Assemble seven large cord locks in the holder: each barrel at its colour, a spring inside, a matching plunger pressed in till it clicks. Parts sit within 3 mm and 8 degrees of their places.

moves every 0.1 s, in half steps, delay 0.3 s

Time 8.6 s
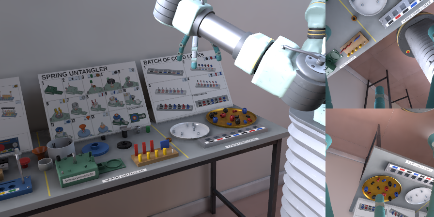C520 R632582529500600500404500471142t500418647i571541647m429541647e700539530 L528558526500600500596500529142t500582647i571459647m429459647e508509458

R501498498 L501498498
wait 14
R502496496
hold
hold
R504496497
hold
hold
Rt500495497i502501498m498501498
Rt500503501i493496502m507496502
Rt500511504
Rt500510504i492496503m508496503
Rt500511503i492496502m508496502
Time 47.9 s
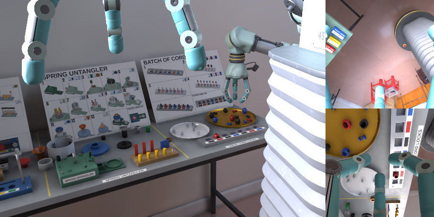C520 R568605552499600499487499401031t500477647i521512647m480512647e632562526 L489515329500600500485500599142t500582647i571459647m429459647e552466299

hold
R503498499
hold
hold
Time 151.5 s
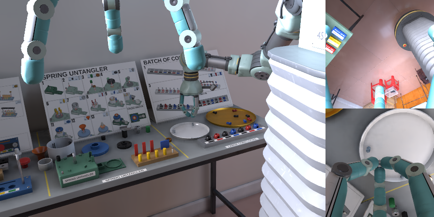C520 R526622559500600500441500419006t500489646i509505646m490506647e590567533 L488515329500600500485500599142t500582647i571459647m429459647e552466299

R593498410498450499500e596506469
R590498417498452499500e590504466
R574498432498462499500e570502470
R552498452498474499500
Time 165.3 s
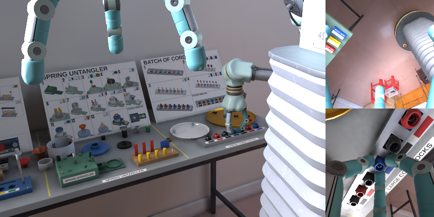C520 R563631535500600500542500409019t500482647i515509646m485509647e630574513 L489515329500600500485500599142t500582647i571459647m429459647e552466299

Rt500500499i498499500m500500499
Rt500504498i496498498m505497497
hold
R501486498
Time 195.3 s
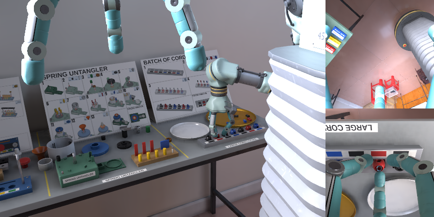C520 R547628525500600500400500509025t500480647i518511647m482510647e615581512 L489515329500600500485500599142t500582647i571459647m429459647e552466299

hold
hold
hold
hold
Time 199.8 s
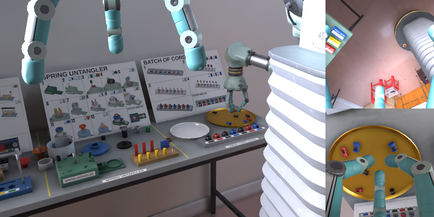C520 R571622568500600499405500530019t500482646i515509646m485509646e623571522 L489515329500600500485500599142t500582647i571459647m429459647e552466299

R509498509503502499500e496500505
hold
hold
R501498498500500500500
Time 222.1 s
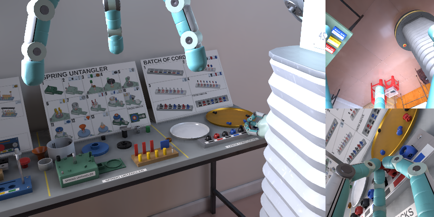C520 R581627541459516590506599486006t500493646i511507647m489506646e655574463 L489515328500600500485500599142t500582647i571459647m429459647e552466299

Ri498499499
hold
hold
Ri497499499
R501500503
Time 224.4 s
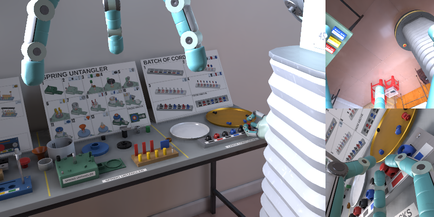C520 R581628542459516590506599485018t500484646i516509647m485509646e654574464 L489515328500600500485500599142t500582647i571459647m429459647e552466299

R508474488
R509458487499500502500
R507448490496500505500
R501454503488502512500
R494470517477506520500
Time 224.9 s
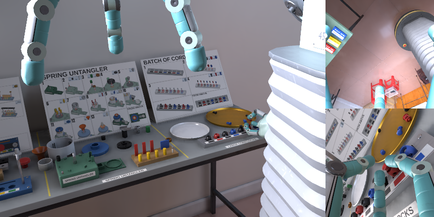C520 R582625540459516590507599485019t500483646i515509647m485509646e655574463 L489515328500600500485500599142t500582647i571459647m429459647e552466299

R486486533461512534500
R481492548447518545500e498502535
R475494555438524554500e499500562
R474494557433530554500e497498583
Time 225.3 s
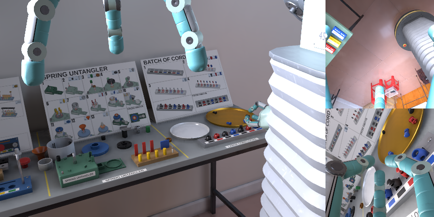C520 R582619541460521589498597476019t500483646i515509647m485509646e659570460 L489515328500600500485500599142t500582647i571459647m429459647e552466299

R474496557431534553500e493500588
R474498558429540554500e483506590
R470498561426548555500e469512590
R467496566423558556500e452520592
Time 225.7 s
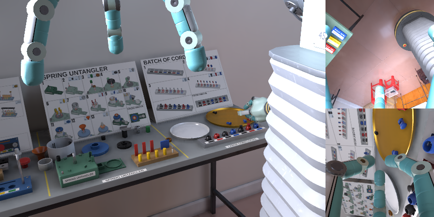C520 R578618550463541583464576447019t500483646i515509647m485509646e658570469 L489515328500600500485500599142t500582647i571459647m429459647e552466299

R466496570420568554500
R464496574419576552500e417528600
R464496574421584548500e403528602
R463494575424590541500
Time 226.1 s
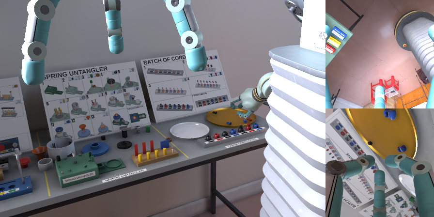C520 R573619561469564571427531440019t500483646i515509647m485509646e654572485 L489515328500600500485500599142t500582647i571459647m429459647e552466299

R463496575428596534500
R463494575431600526500
R465496576435604519500
R466494574439604510500
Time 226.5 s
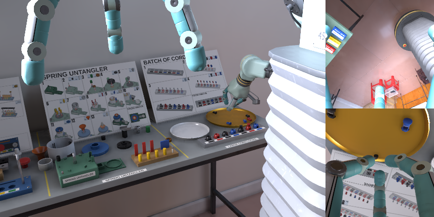C520 R567619573477583552404489474019t500483646i515509647m485509646e638577502 L489515329500600500485500599142t500582647i571459647m429459647e552466299

R468494569445600504500
R473498560454590498500
R480506550465576494500
R487514536475556492500
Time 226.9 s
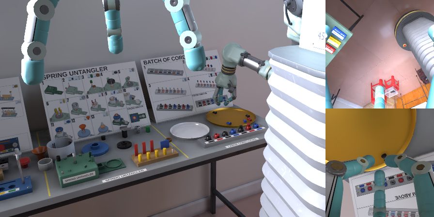C520 R561619586489596525412479542019t500483646i515509647m485509646e613577519 L488515329500600500485500599142t500582647i571459647m429459647e552466299

R493516523483538494500
R496514512491522496500
hold
hold
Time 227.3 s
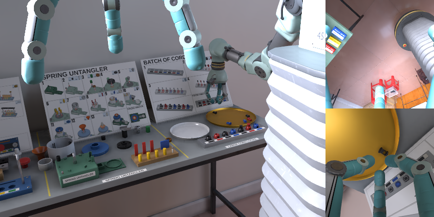C520 R556621595499600502444498583019t500483646i515509647m485509646e594567533 L488515329500600500485500599142t500582647i571459647m429459647e552466299

hold
hold
hold
hold
R502494496
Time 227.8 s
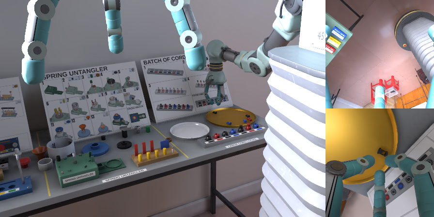C520 R556623597500600500450501587019t500483646i515509647m485509646e590564535 L489515329500600500485500599142t500582647i571459647m429459647e552466299

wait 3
R504500497
R504516497500502500500
R504532495
R503542495502504501500
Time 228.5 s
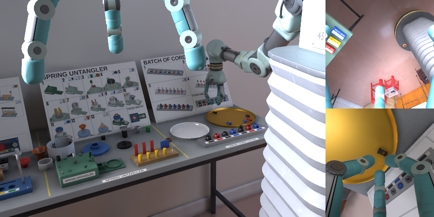C520 R556622596500600500450500587019t500483646i515509647m485509646e590564535 L488515329500600500485500599142t500582647i571459647m429459647e552466299

R503542495
R504536495
R504530497
R504522497
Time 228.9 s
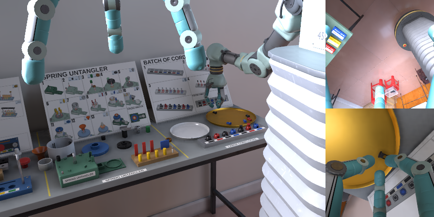C520 R556627596500600500451500587019t500483646i515509647m485509646e590565535 L488515329500600500485500599142t500582647i571459647m429459647e552466299

R501516498
R503508499
hold
hold
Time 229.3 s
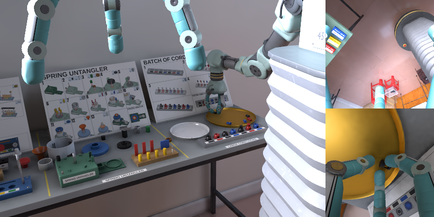C520 R556633596500600500452500588019t500483646i515509647m485509646e589566534 L488515329500600500485500599142t500582647i571459647m429459647e552466299

hold
hold
Rt500504500i496498500m504498500
hold
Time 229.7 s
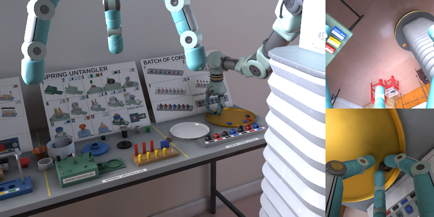C520 R556635596500600500452500588018t500483646i515508646m485509646e589566534 L489515329500600500485500599142t500582647i571459647m429459647e552466299

Rt500504500i496498500m504498500
R504500497t500504500i496498500m504498500
Rt500504500i498499500m504498500
Rt500504500i500501500m500501500
Rt500504501i500501500m499501500
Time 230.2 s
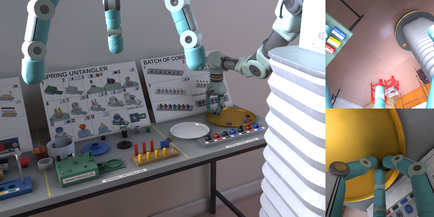C520 R556635596500600501452499588011t500487646i512507646m488507646e589566534 L489515329500600500485500599142t500582647i571459647m429459647e552466299

Rt500504501
Rt500503500i499500500m501500500
Rt500502498i494496497m506497497
Rt500502497i493495496m507496496
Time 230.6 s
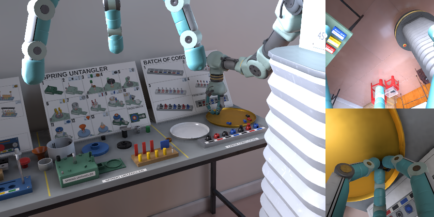C520 R556635596500600501452499588007t500492647i512507647m488507647e589566534 L489515329500600500485500599142t500582647i571459647m429459647e552466299

Rt500503498i492495496m507496497
R504492497t500504498i493496497
R504478497
R504456497
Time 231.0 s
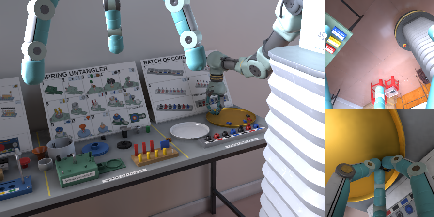C520 R556635596500600501452499588005t500493646i511506646m489506646e589566534 L489515329500600500485500599142t500582647i571459647m429459647e552466299

R501434498
R500424496499498502500
R502426492504490502500
R503444481509478504500
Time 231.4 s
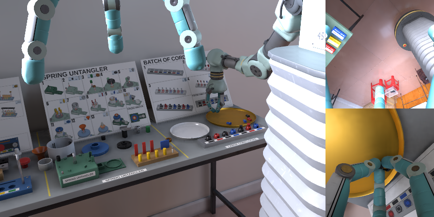C520 R556631596500600500452500588005t500493646i510505647m489506647e590566534 L488515329500600500485500599142t500582647i571459647m429459647e552466299

R504468469515462505500
R503486453524444505500e555550447
R503494439534426503500
R503498426544412502500
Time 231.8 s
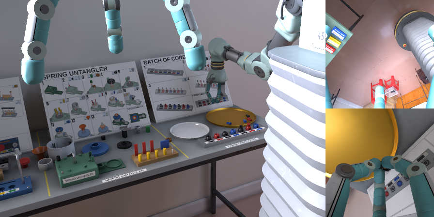C520 R556620595499600503447497585005t500493646i510505647m489506647e593567533 L488515329500600500485500599142t500582647i571459647m429459647e552466299

R503498417551402496500
R505498413556398490500
R503498412562398484500
R503500412565402476500
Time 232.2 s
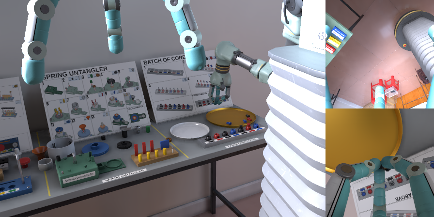C520 R556619584491597523414480548005t500493646i510505647m489506647e606576522 L488515329500600500485500599142t500582647i571459647m429459647e552466299

R501500411569404469500
R501500411572410462500
R503500412575414457500
R503500412578422451500
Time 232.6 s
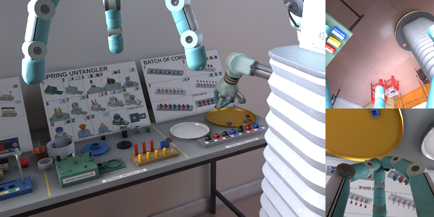C520 R556619569479585549403486482005t500493646i510505647m489506647e627579508 L489515329500600500485500599142t500582647i571459647m429459647e552466299

R503502412578428445500
R502502414583434440500
R501500416585440435500m507498497
R501500420584450434500
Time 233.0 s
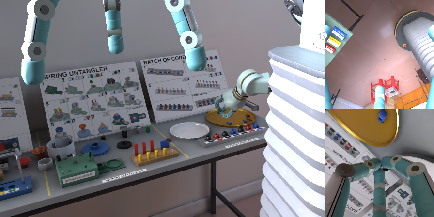C520 R556618554469565570426530439005t500493646i510505647m489506647e642575500 L489515328500600500485500599142t500582647i571459647m429459647e552466299

R501500425581460435500
R500502433573470442500
R501506445561478452500
R500510460544486464500
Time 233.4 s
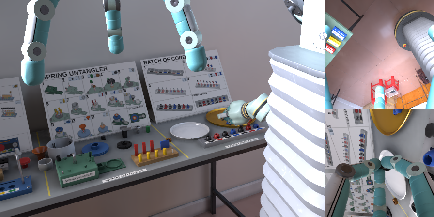C520 R556618540462539584470581449005t500493646i511505647m489506647e646575495 L489515328500600500485500599142t500582647i571459647m429459647e552466299

R502512474530492475500
R501512485519496485500
hold
hold
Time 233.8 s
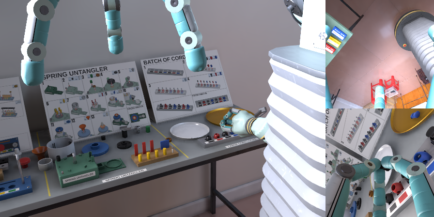C520 R556619531459520589499597477005t500493646i511505647m489506647e643578491 L489515328500600500485500599142t500582647i571459647m429459647e552466299

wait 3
R503498504
R503500504
hold
hold
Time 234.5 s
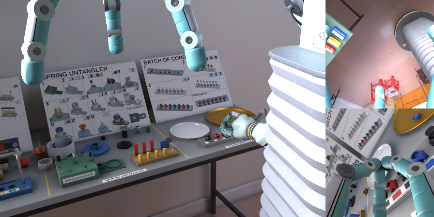C520 R556621529459516590506599486005t500493646i511505647m489506647e641580490 L489515328500600500485500599142t500582647i571459647m429459647e552466299

hold
R502508501t501503499m505498498
R502518501i494497497
R500524500t500502499m504499498
R500522500i495497497
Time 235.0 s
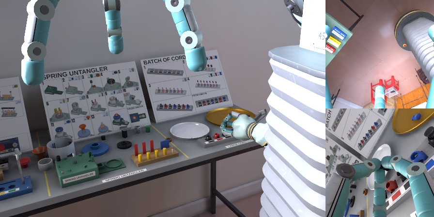C520 R556621529459516590506599485005t500493646i511505647m489506647e641580490 L489515328500600500485500599142t500582647i571459647m429459647e552466299

R500520500
R502518501i495498498m504499499
R502514501
R502510501
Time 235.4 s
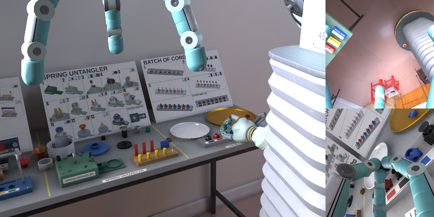C520 R556624529459516590506599486005t500493646i511505647m489506647e640581489 L489515328500600500485500599142t500582647i571459647m429459647e552466299

Re494500508
hold
hold
Ri496498498
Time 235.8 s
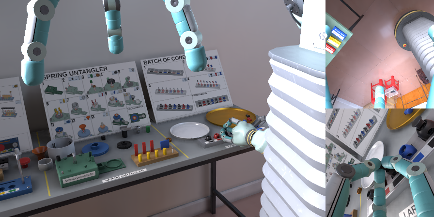C520 R556627529459516590506599486005t500493646i511505647m489506647e639582489 L489515328500600500485500599142t500582647i571459647m429459647e552466299

hold
Rt500501500m503499499
Ri499499500m501500500
Rt500499500i501500500m499500500
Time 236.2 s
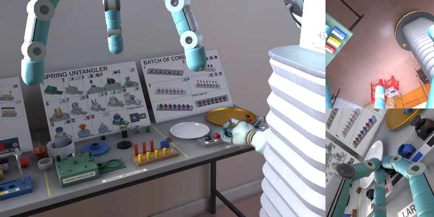C520 R556628529459516590506599485005t500493646i511505647m489506647e638581490 L489515328500600500485500599142t500582647i571459647m429459647e552466299

Rt500498500i502501500m498501500
Rt500496500i503502500m497502500
Rt500495500i504503500m496503500
Rt500493500
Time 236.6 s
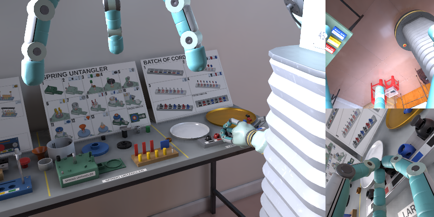C520 R556628529459516590506599485007t500492647i512506647m488506648e638582490 L489515328500600500485500599142t500582647i571459647m429459647e552466299

Ri501501500m499501500
Rm500500499
hold
R503496499t500499500
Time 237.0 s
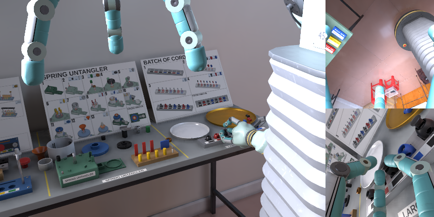C520 R556628529459516590506599485016t500486647i515508647m485509647e638581490 L489515328500600500485500599142t500582647i571459647m429459647e552466299

R506484492
R510468485
R510452485499500502500
R508448493494500504500
R507458504484502514500
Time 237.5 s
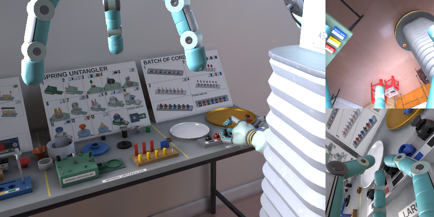C520 R556627529459516590506599486018t500483647i515508647m485509647e639581490 L489515328500600500485500599142t500582647i571459647m429459647e552466299

R506476514472506524500
R506490523456512534500
R508494533443520543500
R512494539429530554500
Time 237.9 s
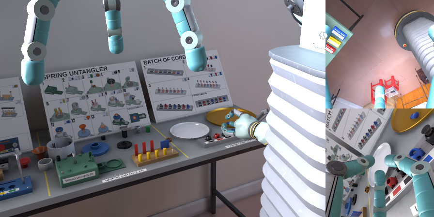C520 R557619527459518589504598482019t500483647i515508647m485509647e643578490 L489515328500600500485500599142t500582647i571459647m429459647e552466299

R512492544421538561500e522484500
R513492546417548564500e513492497
R512492548417554560500e501500498
R512494548419562556500e486514493
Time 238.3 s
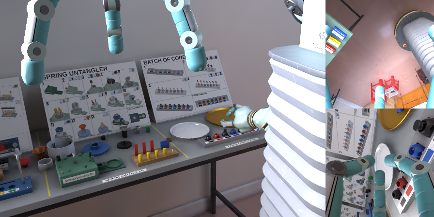C520 R558619532462536585477585453019t500483647i515508647m485509647e647575490 L489515328500600500485500599142t500582647i571459647m429459647e552466299

R509494549421568552500e468524498
R510496547422576546500e448536501
R512496548424580541500e430544510
R510496547428586534500e412548521
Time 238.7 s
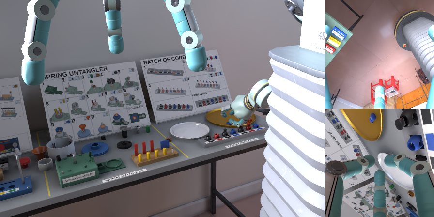C520 R561618540468563571434539436019t500483647i515508647m485509647e649575489 L489515328500600500485500599142t500582647i571459647m429459647e552466299

R511496550430590528500
R509496549432594520500
R509496549436596513500
R510496547442596505500
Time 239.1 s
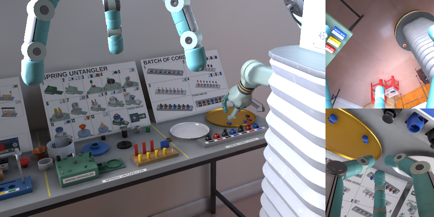C520 R563618548478584549405493470019t500483647i515508647m485509647e639581490 L489515328500600500485500599142t500582647i571459647m429459647e552466299

R509496545449590499500e442476592
R510502538460578496500e476458593
R509510531468564493500
R508516520478546494500
